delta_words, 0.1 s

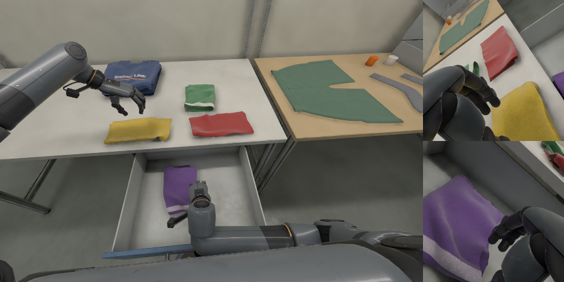R -59 648 206, -1 100 2, -14 -3 99, 57, tips 17 11 123, 27 84 125, 6 84 124, -16 84 121. L -310 419 477, 3 100 0, -96 3 -27, 42, tips 17 -18 124, 26 -76 125, 6 -76 125, -15 -76 121. Base. Head -5 52. Camera 1365, 0 79 61, 100 0 0

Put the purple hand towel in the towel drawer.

R left 13 up 5 away 12 ccw 4 open 1t500500500i500500500m500500500r500500500 L right 0 open 1t500500500i500500500r500499500 B500500500
